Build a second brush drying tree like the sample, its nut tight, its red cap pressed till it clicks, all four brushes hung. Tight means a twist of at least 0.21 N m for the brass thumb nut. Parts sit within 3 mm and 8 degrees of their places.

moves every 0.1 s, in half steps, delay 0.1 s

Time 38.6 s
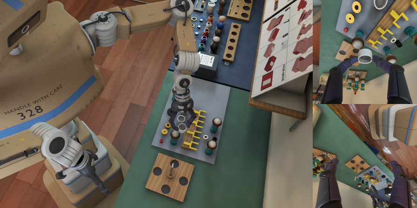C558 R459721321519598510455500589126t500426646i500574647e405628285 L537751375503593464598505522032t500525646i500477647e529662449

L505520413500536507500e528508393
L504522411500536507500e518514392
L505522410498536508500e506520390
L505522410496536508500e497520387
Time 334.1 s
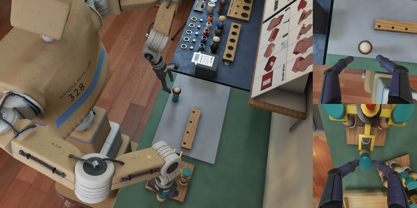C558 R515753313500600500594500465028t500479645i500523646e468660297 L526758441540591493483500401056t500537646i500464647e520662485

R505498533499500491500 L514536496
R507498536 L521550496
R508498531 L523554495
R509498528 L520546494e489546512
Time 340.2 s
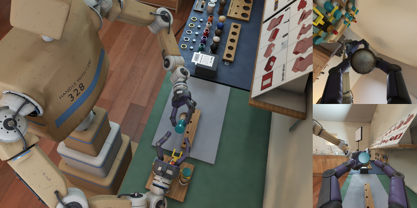C558 R527717353535474590593502464048t500467646i500532646e444706290 L533718367499493400568427504028t500520646i500476646e510697484

R505490523
R501494512
hold
hold
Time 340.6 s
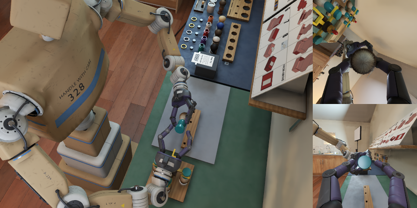C558 R529715357536474590593501463048t500467646i500532646e445706291 L533718367499493400568427504028t500520646i500476646e510697484

hold
Rt500504500i500496500
hold
Rt500504500i500496500
Rt500504500i500496500
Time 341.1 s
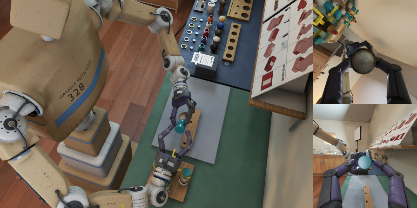C558 R528715357536474590593501463042t500471646i500529646e445706291 L533718367499493400568427504028t500520646i500476646e510697484

Rt500504500i500496500
Rt500504500i500496500
Rt500504500i500496500
Rt500504500i500496500
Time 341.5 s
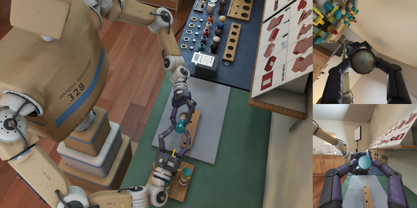C558 R528715357536474590593501463033t500475646i500525646e445706291 L533718367499493400568427504028t500520646i500476646e510697484

Rt500503499i500496499
R498496501t500510497i500483495
Rt500518493i500472489
Rt500521492i500469487
Rt500522491i500470486
hold
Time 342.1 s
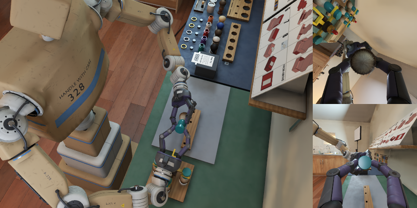C558 R529715357536474590593501463028t500477645i500522646e445706291 L533718367499493400568427504028t500520646i500476646e510697484

hold
Rt500528487i500461479 Lt500498499i500503499
Rt500530486i500459477 Lt500501500i500501500
Lt500502500i500498500
Lt500504500i500496500
Lt500513500i500489500
Lt500514500i500486500
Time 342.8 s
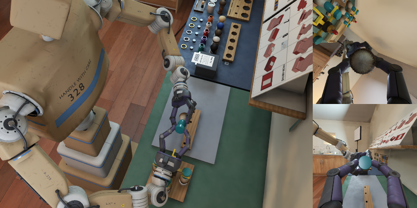C558 R529715357536474590593501463028t500478645i500522646e445706291 L533718367499493400568427504039t500526646i500471646e510697484

Li500492500
Li500498500
Li500501500
hold
L498498511
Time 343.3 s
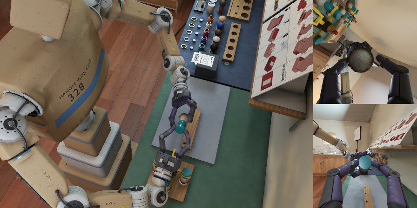C558 R529715357536474590593501463028t500478645i500522646e445706291 L533718367499493400568427504056t500537646i500464647e510697484

L498500533
L498502559
L499502582
R493496493497500499500 L500502591
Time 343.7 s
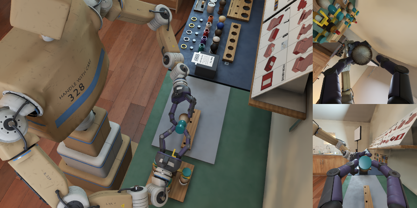C558 R529715357536474590593501463028t500478645i500522646e445706291 L533719376499493400568427504056t500537646i500464647e508695494

R487494477491500501500 L500504591e480478557
R491506475478500507500 L498502573
R499528491462498515500e511450466 L498500552
R507546507448498520500e526438473 L498500533
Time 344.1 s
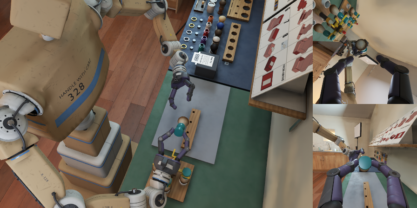C558 R527717353537487592593501463028t500478645i500522646e444700285 L533720394499494400568426504056t500537646i500464647e503691505

R512554514442500521500e536436486
R511556517441500523500e543438500
R512556518441498523500i500458476e554438517
R513556520441498523500 L497498499
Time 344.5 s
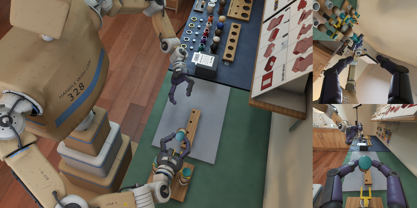C558 R530731357534531589593500464028t500478645i500522646e453687284 L533720397499493400568427504056t500537646i500464647e503691506

R513556520439500524500
R512554521441500523500
R510552519447498521500
R507544514459498515500
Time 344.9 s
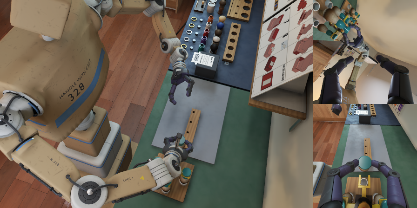C558 R534745361525570567594500465028t500478645i500522646e467677299 L533720397499493400568427504056t500537646i500464647e503691506

R503534508477500508500
R498522501
hold
hold
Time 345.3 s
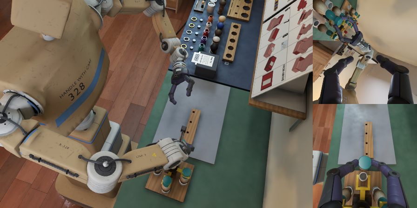C558 R535753362520581555594500465028t500478645i500522646e470676306 L533720397499493400568427504056t500537646i500464647e503691505

R496498501
hold
hold
hold
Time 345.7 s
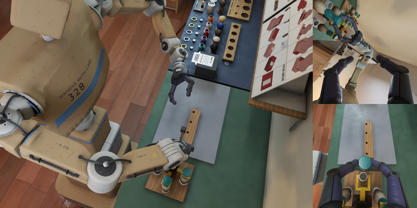C558 R535753362520581555594500465028t500478645i500522646e470677306 L533720397499493400568427504056t500537646i500464647e503691506

hold
hold
hold
hold
R496496498
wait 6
R487496484
R479498468499500498500
R478498467
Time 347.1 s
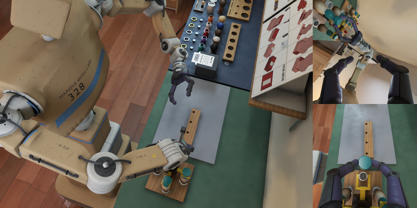C558 R534753360520581555594500465028t500478645i500522646e468677302 L533720397499493400568427504056t500537646i500464647e503691506

R483496471500500500500
R486498471
R485498474e492492484
R487500480
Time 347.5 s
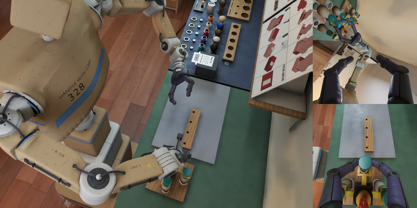C558 R531753353521581555594499465028t500478645i500522646e466676296 L533720397499493400568427504056t500537646i500464647e503691506

R491500487
hold
R496498498
R496498498
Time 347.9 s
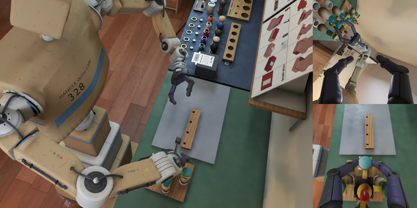C558 R530753351521581555594500465028t500478645i500522646e465676295 L533720397499493400568427504056t500537646i500464647e503691505

hold
Rt500523491i500467484
Rt500508498i500488497
Rt500499500i500501500
Rt500497500i500503500
Rt500495500i500504500
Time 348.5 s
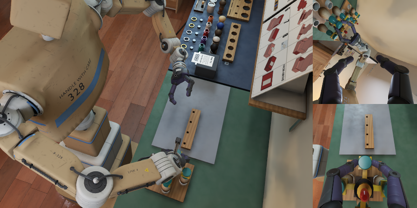C558 R530753351521581555594500465032t500476646i500524646e465676295 L533720397499493400568427504056t500537646i500464647e503691505

Rt500491500i500508500
Rt500493500
hold
R497494499i500502500
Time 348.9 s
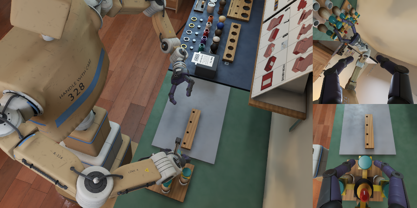C558 R530754351521581555594500465048t500467646i500532646e465676295 L533720397499493400568427504056t500537646i500464647e503691505

R496478498
R495458496
R492440488
R490430481
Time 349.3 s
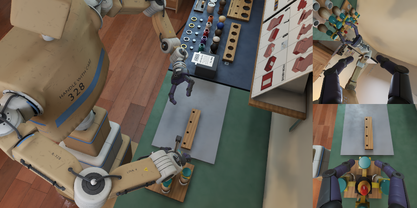C558 R529746349521581555594499465048t500467646i500532646e464672292 L533720397499493400568427504056t500537646i500464647e503691505

R484426472
R483428468
R487440473
R491460482
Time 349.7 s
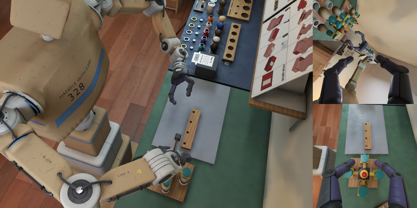C558 R527731343521581555594499465048t500467646i500532646e460664286 L533720397499493400568427504056t500537646i500464647e503691505

R494480492
R496492498
hold
hold
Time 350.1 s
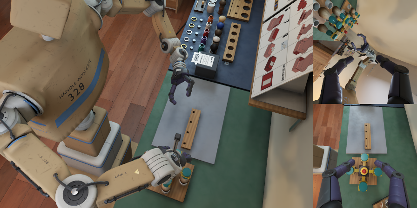C558 R527729342521581555594500465048t500467646i500532646e460663286 L533720397499493400568427504056t500537646i500464647e503691505

hold
hold
hold
hold
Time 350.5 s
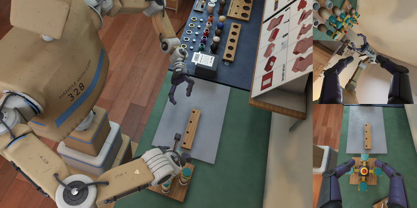C558 R526729342521581555594500465048t500467646i500532646e460663286 L533720397499493400568427504056t500537646i500464647e503691505

hold
hold
hold
hold
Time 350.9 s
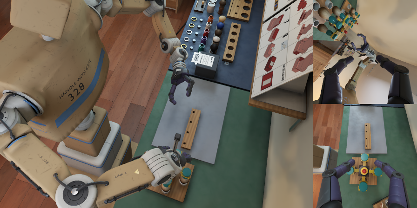C558 R526729342521581555594500465048t500467646i500532646e460663286 L533720397499493400568427504056t500537646i500464647e503691505

done
